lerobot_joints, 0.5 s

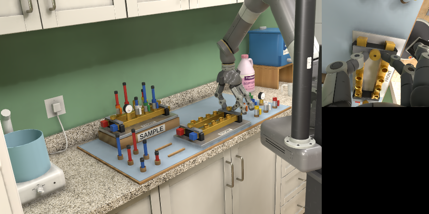R joints -33 19 -22 116 -6 55 140, 514 112 979, 0 0 -100, -85 -53 0, 29, tips 0 -28 176, 30 97 176, 0 24 177, -30 95 177. Torso joints 752. Camera -887 789 1502, 92 -23 -31, -27 -96 -9
{"j1.pos": -33.4, "j2.pos": 18.6, "j3.pos": -22.2, "j4.pos": 115.6, "j5.pos": -5.5, "j6.pos": 55.3, "j7.pos": 139.6, "grip.pos": 19, "thumb_x.pos": 0.0, "thumb_y.pos": -28.2, "thumb_z.pos": 176.2, "index_x.pos": 30.3, "index_y.pos": 97.0, "index_z.pos": 175.8, "middle_x.pos": 0.0, "middle_y.pos": 24.5, "middle_z.pos": 177.5, "ring_x.pos": -30.3, "ring_y.pos": 94.6, "ring_z.pos": 176.5, "t1.pos": 751.6}

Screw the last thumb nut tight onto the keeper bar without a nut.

{"j1.pos": -23.7, "j2.pos": 17.7, "j3.pos": -11.1, "j4.pos": 115.7, "j5.pos": -10.2, "j6.pos": 54.8, "j7.pos": 84.5, "grip.pos": 21, "thumb_x.pos": 0.0, "thumb_y.pos": -29.1, "thumb_z.pos": 175.3, "index_x.pos": 30.3, "index_y.pos": 123.3, "index_z.pos": 158.2, "middle_x.pos": 0.0, "middle_y.pos": 26.5, "middle_z.pos": 177.5, "ring_x.pos": -30.3, "ring_y.pos": 123.2, "ring_z.pos": 158.3, "t1.pos": 751.6}
